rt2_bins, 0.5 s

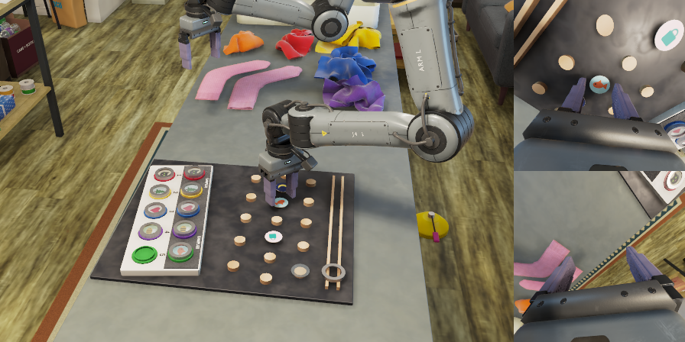R 490 -188 238, 0 0 -100, 57 82 0, 94. L 233 145 41, 0 0 -100, 76 65 0, 49. Base. Camera 120 1257 859, 13 -82 -56, -99 -15 -1

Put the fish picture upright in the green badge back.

0 128 128 128 128 128 128 0 128 128 120 128 128 126 123 128 128 128
